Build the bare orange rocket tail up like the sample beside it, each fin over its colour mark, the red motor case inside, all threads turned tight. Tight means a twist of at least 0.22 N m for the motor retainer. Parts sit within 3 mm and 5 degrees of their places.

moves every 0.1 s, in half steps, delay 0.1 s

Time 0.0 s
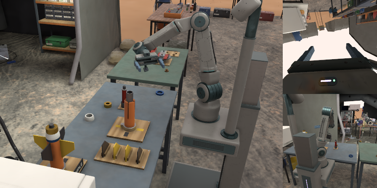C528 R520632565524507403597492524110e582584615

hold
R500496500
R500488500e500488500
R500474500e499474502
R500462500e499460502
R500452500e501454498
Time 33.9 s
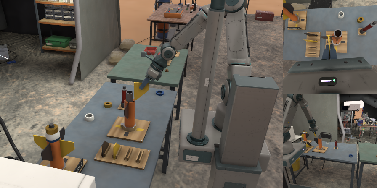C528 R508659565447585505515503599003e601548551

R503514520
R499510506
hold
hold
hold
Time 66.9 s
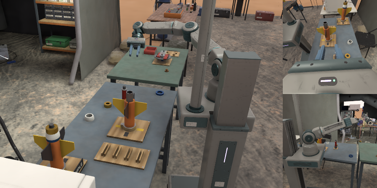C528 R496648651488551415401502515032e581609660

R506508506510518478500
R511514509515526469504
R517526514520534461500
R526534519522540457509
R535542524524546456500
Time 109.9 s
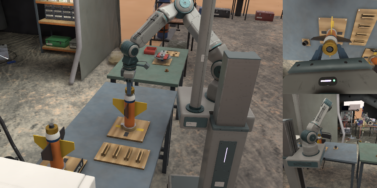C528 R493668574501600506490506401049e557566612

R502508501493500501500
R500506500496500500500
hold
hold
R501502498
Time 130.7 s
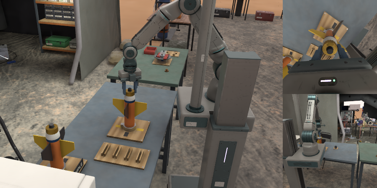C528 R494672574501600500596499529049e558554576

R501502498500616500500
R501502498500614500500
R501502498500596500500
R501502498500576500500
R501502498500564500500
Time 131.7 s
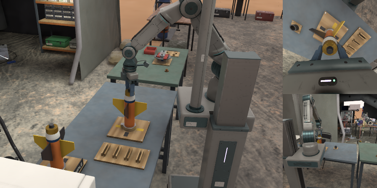C528 R494672574501600500540500408049e558555565

hold
R503502499500510500500
R503502499500518500500
hold
R501500498501506498500
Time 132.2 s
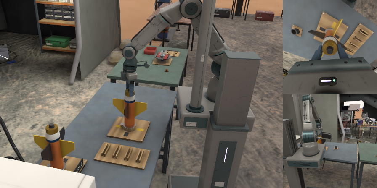C528 R494672574500600500530500405049e558555564

hold
hold
R501500498500512500500
R501500498499524502500
R503500499500520500500
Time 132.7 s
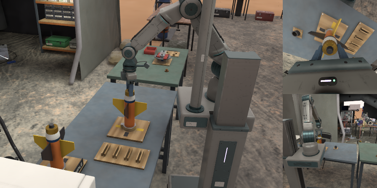C528 R493672574501600501525501403049e558555563

R503500499
hold
R503500499500502500504
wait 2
R503500499498508499500
R503500499498512499500
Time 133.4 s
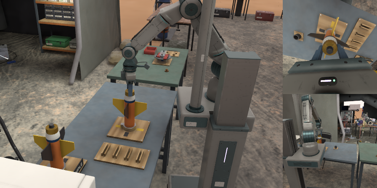C528 R493672574501600501516501401048e558555562

R501500498500510500500
hold
hold
R501500498500504500530
hold
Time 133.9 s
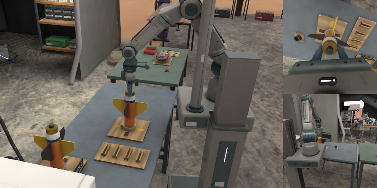C528 R494672574501600500512500401051e558555562

hold
hold
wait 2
R502494501500498500500
R502486501500494500500
R501474503500488500500
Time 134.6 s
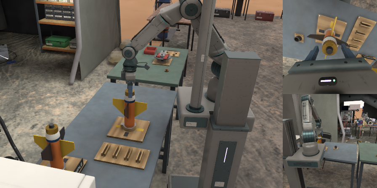C528 R494672574501600501511500401078e558555562

R502464505500484500500
R505452516501476503500
R510444526501470503500
R517442544503466504500
R519444556502464505500
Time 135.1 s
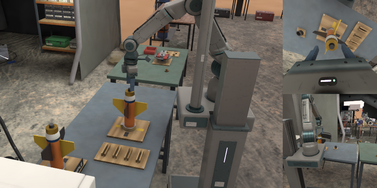C528 R495662577499600501528501404078e565550565

R522446567501462507500
R524448568501460507500
R523456561503464506500
R518464549502472505500
R511474534501480503500
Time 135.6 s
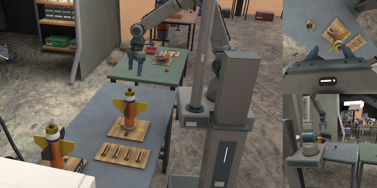C528 R500649593493600501558504418078e576544573

R506484522501488503500
R503492511502494501500
hold
hold
hold
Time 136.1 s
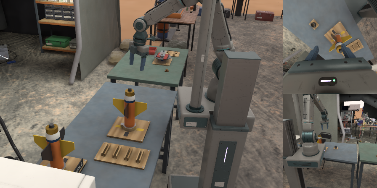C528 R501645598491600500566506425078e580543575

hold
hold
hold
hold
hold
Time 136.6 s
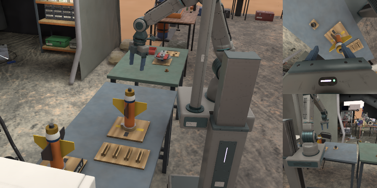C528 R501645598492600500566506425078e580543575

hold
hold
hold
hold
hold
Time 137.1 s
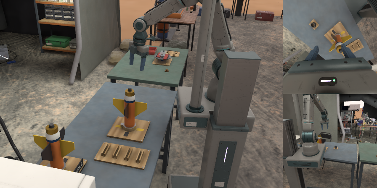C528 R501645598492600500566506425078e580543575

done
